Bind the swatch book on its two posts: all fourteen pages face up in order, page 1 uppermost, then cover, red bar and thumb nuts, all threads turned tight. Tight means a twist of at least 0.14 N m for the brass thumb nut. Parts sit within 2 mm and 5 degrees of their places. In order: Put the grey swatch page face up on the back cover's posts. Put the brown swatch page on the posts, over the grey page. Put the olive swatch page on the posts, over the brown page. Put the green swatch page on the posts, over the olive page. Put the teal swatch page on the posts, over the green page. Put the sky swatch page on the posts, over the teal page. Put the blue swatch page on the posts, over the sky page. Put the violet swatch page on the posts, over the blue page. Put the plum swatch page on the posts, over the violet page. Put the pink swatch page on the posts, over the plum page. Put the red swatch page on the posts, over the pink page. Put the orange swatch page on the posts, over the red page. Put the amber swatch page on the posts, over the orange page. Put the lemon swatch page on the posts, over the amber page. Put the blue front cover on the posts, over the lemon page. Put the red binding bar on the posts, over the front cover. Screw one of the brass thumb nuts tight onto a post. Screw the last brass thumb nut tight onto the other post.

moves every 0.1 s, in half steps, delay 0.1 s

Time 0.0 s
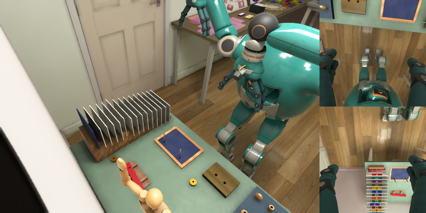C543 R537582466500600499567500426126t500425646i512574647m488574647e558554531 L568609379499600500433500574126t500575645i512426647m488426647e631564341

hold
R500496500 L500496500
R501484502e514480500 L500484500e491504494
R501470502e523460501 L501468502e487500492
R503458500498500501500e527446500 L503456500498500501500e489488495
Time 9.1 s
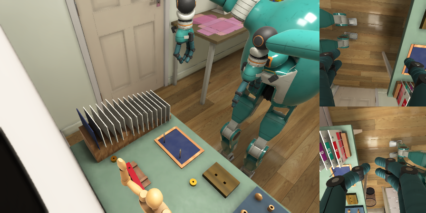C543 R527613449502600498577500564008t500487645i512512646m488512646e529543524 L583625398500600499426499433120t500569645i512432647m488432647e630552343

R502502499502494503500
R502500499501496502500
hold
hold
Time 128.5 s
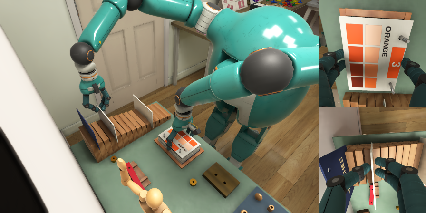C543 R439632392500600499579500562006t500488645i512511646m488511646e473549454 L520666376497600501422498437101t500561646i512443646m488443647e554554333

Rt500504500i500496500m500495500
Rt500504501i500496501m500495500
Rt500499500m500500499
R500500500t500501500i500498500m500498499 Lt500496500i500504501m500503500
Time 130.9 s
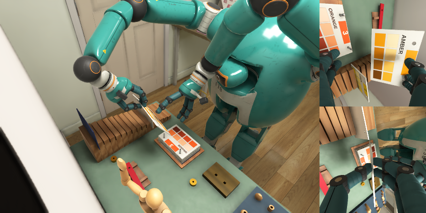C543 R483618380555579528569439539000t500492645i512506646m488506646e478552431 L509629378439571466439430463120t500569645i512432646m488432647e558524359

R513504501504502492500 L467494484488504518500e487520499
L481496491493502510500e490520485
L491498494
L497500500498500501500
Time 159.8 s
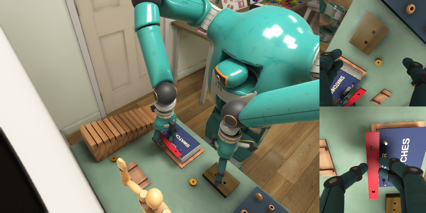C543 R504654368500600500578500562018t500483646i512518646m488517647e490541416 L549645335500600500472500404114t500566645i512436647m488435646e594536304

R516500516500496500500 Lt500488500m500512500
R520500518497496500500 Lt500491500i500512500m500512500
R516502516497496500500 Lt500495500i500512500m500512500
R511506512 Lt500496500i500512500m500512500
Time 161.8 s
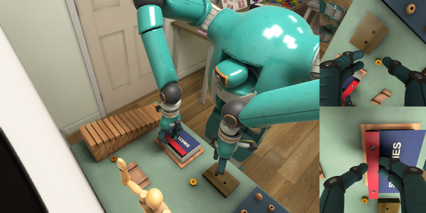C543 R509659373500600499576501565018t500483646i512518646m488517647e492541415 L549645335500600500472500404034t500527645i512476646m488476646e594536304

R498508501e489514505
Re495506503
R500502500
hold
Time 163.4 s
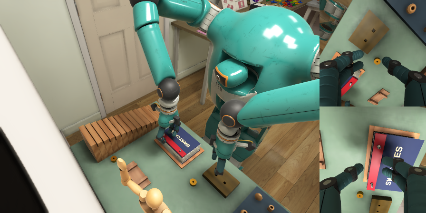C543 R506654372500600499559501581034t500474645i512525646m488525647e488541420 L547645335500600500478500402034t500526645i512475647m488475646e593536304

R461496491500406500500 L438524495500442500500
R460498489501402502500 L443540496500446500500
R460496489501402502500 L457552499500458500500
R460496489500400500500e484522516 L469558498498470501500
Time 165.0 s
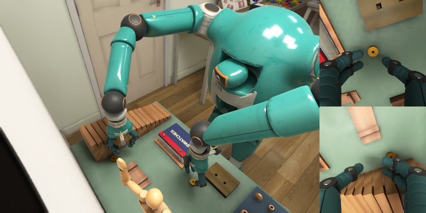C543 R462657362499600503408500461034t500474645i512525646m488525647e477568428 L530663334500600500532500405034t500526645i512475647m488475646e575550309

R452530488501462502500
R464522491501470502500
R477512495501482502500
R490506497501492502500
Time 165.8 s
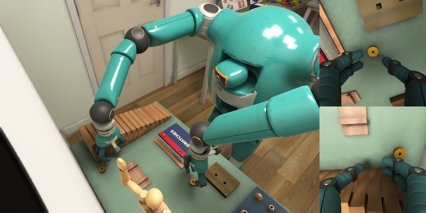C543 R452663359496600504422499437034t500474645i512525646m488525647e479577422 L530663334500600500532500405034t500526645i512475647m488475646e575550309

R502498496497500500500 L503524498
R504496492496500498500 L504532499
R504494492496500498500 L502534499
R504496492496500498500 L500530500e486518508
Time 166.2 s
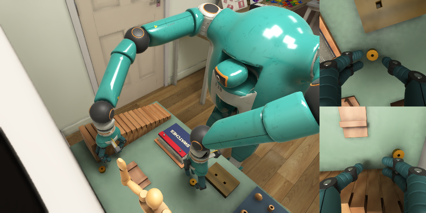C543 R453662358497600502422499437034t500474645i512525646m488525647e479577422 L530669334500600500532500405034t500526645i512475647m488475646e573555309

R504498495 L500526500
L500518500
L503514500
hold
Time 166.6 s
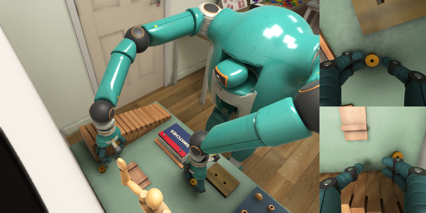C543 R454662357498600501422498437034t500474645i512525646m488525647e479577422 L531673334500600500532500405034t500526645i512475646m488475646e572557310

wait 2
Lt500495500i500505500m500504500
L500502500
Lm500504500
Lt500495500i500505500m500504500
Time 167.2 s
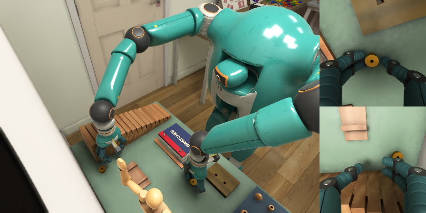C543 R454662357498600501422499437034t500474645i512525646m488525647e479577422 L531673334500600500532500405027t500523645i512479646m488478646e572557310

Lt500495500i500505500m500504500
Lt500495500m500504500
Lt500495500i500505500m500504500
Lt500495500i500501500m500504500
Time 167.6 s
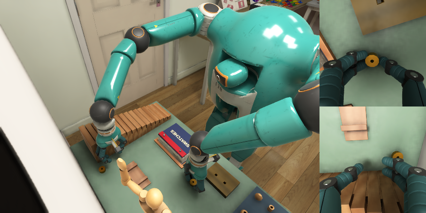C543 R454662357498600501422499437034t500474645i512525646m488525647e479577422 L531673334500600500532500405020t500520646i512483647m488482646e571557310

Lt500499500m500504500
L501500502t500498499i500502499m500501500
L501494502t500494498i500505499m500502499
L498484501t500490497i500508498m500505498
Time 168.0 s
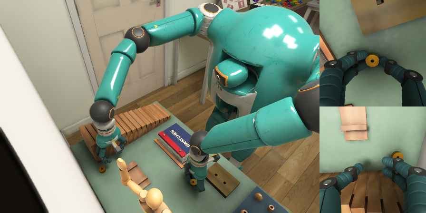C543 R454662357498600501422499437034t500474645i512525646m488525647e479577422 L531673334500600500532500405019t500520646i512483647m488483647e571557310

L497468507t500489496i500509497m500507497
L497454517500502500500
R500500500 L493442532500506500500t500490496i500509497m500508497
L490436549499508498500
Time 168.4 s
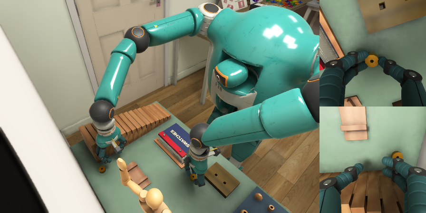C543 R454662357498600501422498437034t500474645i512525646m488525647e479577422 L530663338499600500530500405017t500518645i512484647m488484646e573550311

L488442563499510498500
L487454571502512499500
L485472575502514499500
L485484575500514500500
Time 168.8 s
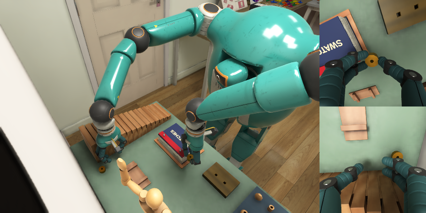C543 R454662357498600501422499437034t500474645i512525646m488525647e479577422 L527654350500600500523500403017t500518645i512484647m488484646e570544316

L487492571500512500500
L488496563500510500500
L491498543500506500500
L494498526502504499500
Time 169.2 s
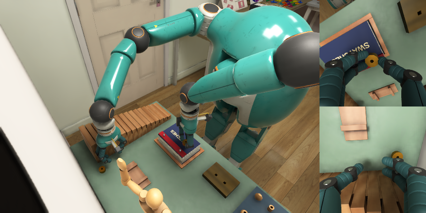C543 R454662357498600501422499437034t500474645i512525646m488525647e479577422 L524652365500600500515500401017t500518645i512484647m488484646e563543325

L498500511
hold
L500500500
hold
B501500500
B509500500
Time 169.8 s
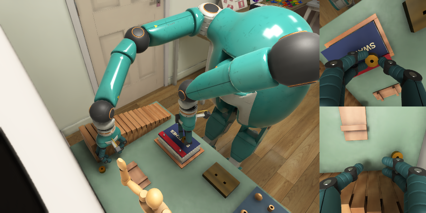C543 R454662357498600501422498437034t500474645i512525646m488525647e479577422 L524652367501600500514500401017t500518645i512484647m488484646e562544326

B522500500
L495502496500500500500 B532500500
B531500501
B519500501
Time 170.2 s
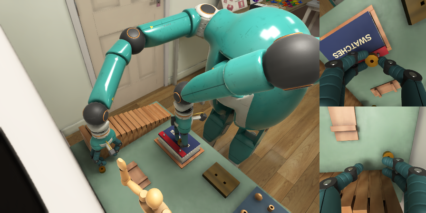C543 R446662351498600501422498437034t500474645i512525646m488525647e471577415 L516652361500600500514500401017t500518645i512484647m488484646e553544319

hold
hold
hold
hold
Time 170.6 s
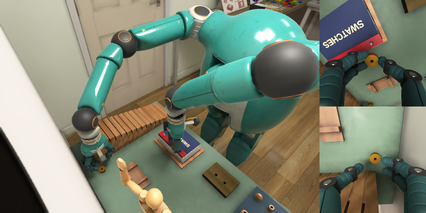C543 R444661349497600500422498437034t500474645i512525646m488525647e470577414 L514652359500600500514500401017t500518645i512484647m488484646e552544319

hold
hold
hold
hold
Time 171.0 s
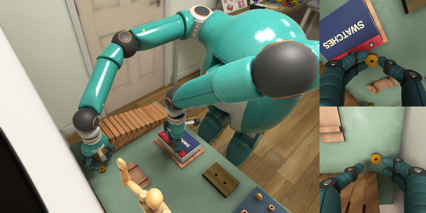C543 R444662349498600501422498437034t500474645i512525646m488525647e470577414 L514652359500600500514500401017t500518645i512484647m488484646e552544319

hold
R495512496 L506504501
R494522495 L511506502
R494532495 L518510504
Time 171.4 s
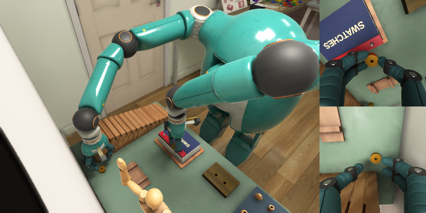C543 R443664348498600501422499437034t500474645i512525646m488525647e470579413 L515653359501600500514500401017t500518645i512484647m488484646e552544319

R492534496 L521512505
R498532497 L520512503
R500526500 L513510501
R500518500 L506510501
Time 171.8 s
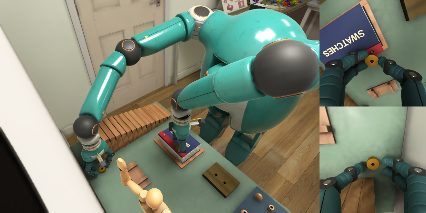C543 R442670348498600501422499437034t500474645i512525646m488525647e472584410 L518655360500600500514500401017t500518645i512484647m488484646e552544319

R498512501 L503512500
R500508500 L500510500
L500508500
L500508500500500500500
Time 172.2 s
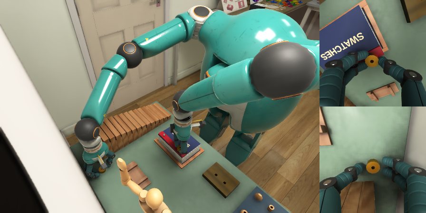C543 R442672348498600501422499437034t500474645i512525646m488525647e473586410 L519657360500600500514500401017t500518645i512484647m488484646e551545319

hold
hold
L502504499
L500502497
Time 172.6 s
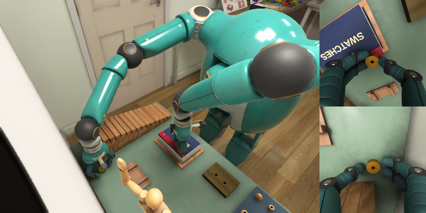C543 R442672348498600501422499437034t500474645i512525646m488525647e473586410 L519657360500600500514500401016t500518645i512485646m488484646e551545319

hold
hold
hold
Ri500501501 L503502498
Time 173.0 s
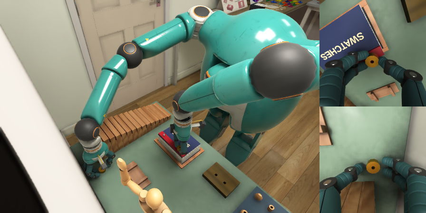C543 R442672348498600501422499437034t500474645i512525646m488525647e473586410 L519657360500600500514500401016t500518645i512485646m488484646e551545319

L503502500
hold
L500502500
L498500501
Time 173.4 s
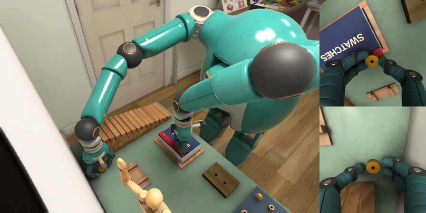C543 R442672348498600501422499437034t500474645i512525647m488525647e473586410 L520657360500600500514500401017t500518645i512484647m488484646e551545319

L496500501
hold
Rt500500501 L498500497
hold
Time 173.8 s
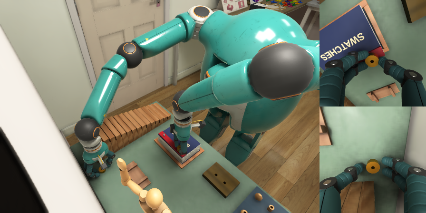C543 R442672348498600500422498437034t500474645i512524647m488525647e473586410 L519657360500600500514500401017t500518645i512484647m488484646e551545319

L499502498
Ri500502500
L502502499
hold
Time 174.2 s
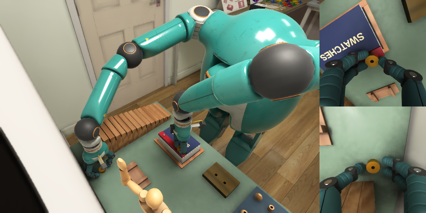C543 R442672348498600501422499437034t500474646i512526647m488525647e473586410 L519657360500600500514500401017t500518645i512484647m488484646e551545319

Ri500500499
Ri500499500
Rt500500499
L499504498
L499506498
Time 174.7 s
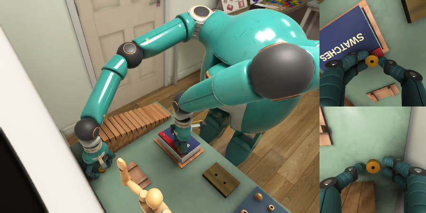C543 R442672348498600501422499437034t500474645i512525647m488525647e473586410 L519658360500600500514500401017t500518645i512484647m488484646e551546319

L500508500
L499506498500506500500
L499504498500524500500
R500504500500500500500 L499502498500548500500
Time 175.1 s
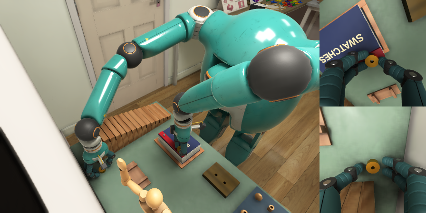C543 R442672348497600500422498437034t500474645i512525647m488525647e473586410 L519659360500600500506500400017t500518645i512484647m488484646e550547319

Rt500500501 L496502498500574500500
L496504498500594500500e501510492
L496502498501602502500
L497502500500604500500
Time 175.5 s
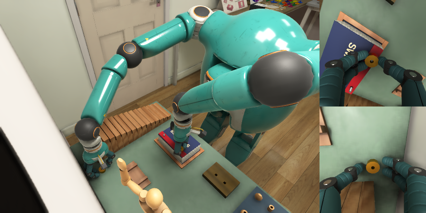C543 R442672348498600500422498437034t500474646i512525647m488525647e473586410 L519659360500600500445500416016t500517645i512484647m488484646e551549317

R500506500 L496502501500604500500
L496502501500604500500e501508494
L496502501502604499500
L496502501502604499500e500508497
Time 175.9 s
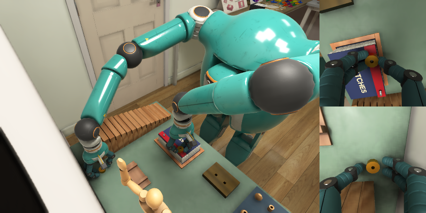C543 R442672348498600500422498437034t500474646i512525647m488525647e473586410 L519659360500600500405500469016t500517645i512484647m488484646e551550316

L496502501501604502500
L497502502501604502500
L497502502501604502500t500491497i500510496
L497502502501604502500e499506498
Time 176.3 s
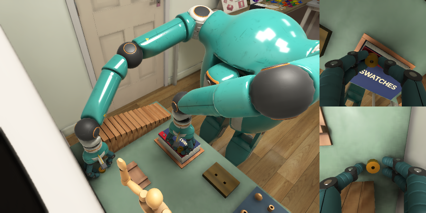C543 R442672348498600500422498437034t500474646i512525647m488525647e473586410 L519659360500600500415500553016t500517645i512484647m488483646e552553314

L497502502500604500500
L497502502500604500500
L500502503503604500500e500506497
L500502503503604500500
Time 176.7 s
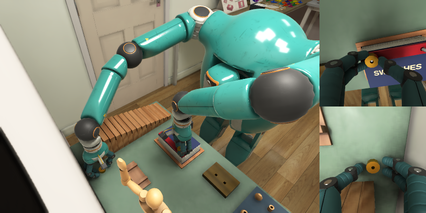C543 R442672348498600500422498437034t500474646i512525647m488525647e473586410 L519659361500600499467500595016t500517645i512485646m488484646e552554314

L500500503500604500500
Rt500499500 L500500503500606500500
L498502501502604499500e502504499
L500502500503604500500
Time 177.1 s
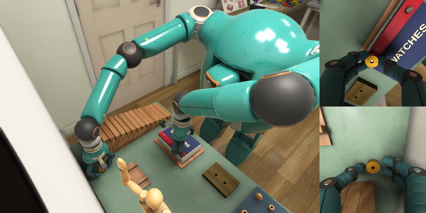C543 R442672348498600500422498437034t500474646i512525647m488525647e473586410 L519659361500600499543500590016t500518645i512485646m488484646e552555313

L500502500503604500500
L500502500500604500500e499502498
L500500500500604500500
L500500500500604500500
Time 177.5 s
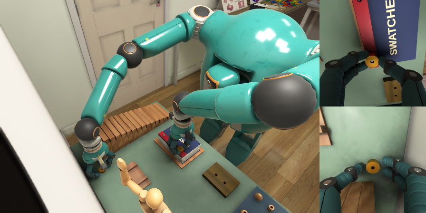C543 R442672348498600500422498437034t500474645i512525647m488525647e473586410 L520659361500600500594500534016t500518645i512485646m488484646e553555312

L499502498502602499500e502502496
L499502498502602499500
L499500498500604500500
Rt500501500 L499500498501596502500e503500498
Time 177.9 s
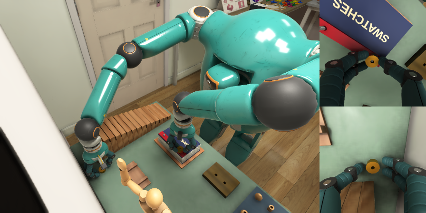C543 R442672348498600500422498437034t500474645i512525647m488525647e473586410 L520659360500600500586500450016t500518645i512485646m488484646e553556311

L499502498500560500500
L499500498500522500500
Lt500492498i500507498m500505499
Lt500493498
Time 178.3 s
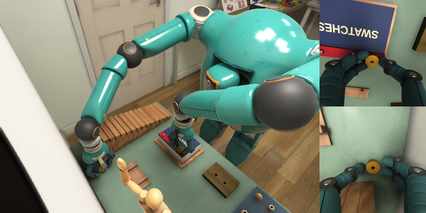C543 R442672348498600500422498437034t500474645i512525647m488525647e473586410 L520659360500600500570500428016t500518645i512485646m488484646e553556311

Li500506498
Ri500500499 Lm500505499
Lt500496499i500503499m500502499
L500502500500498500500t500499500i500501500m500500499
Ri500500501 L499502498500488500500t500502500i500499500m500498500
Ri500500501 L499502498500474500500t500503500i500497500m500497500
Rt500500501 L499502498500450500500t500504499i500496499m500496500
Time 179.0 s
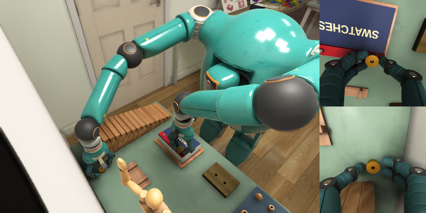C543 R442672348498600500422498437034t500474645i512525646m488525647e473586410 L520659360500600500574500433020t500520646i512483647m488482646e553556311

L500500500500420500500t500504499i500495499m500496500e498496501
L500500500500400500500t500503500i500496500
L500500503500394500500t500501500
Rt500499500 L500500503500392500500e498496504
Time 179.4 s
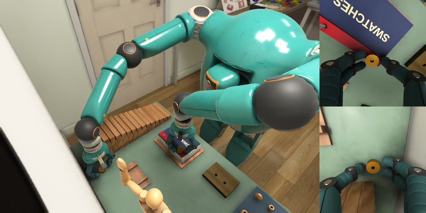C543 R442672348498600500422499437034t500474646i512525647m488525647e473586410 L520659360500600500598500479028t500524645i512479646m488479646e553556311

L500500503500392500500
L498500501500392500500e499494506
L498500501500392500500
L497500500500392500500
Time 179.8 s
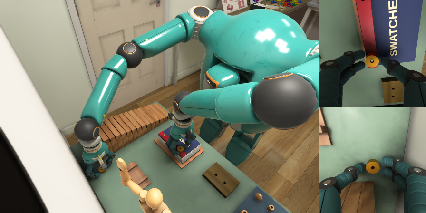C543 R442672348498600500422498437034t500474646i512525647m488525647e473586410 L519659361500600500576500565029t500524645i512478647m488478646e553554312

L498502501500392500500e496496505
L498500501500392500500
L497498500500392500500
L497498500500392500500e498494504
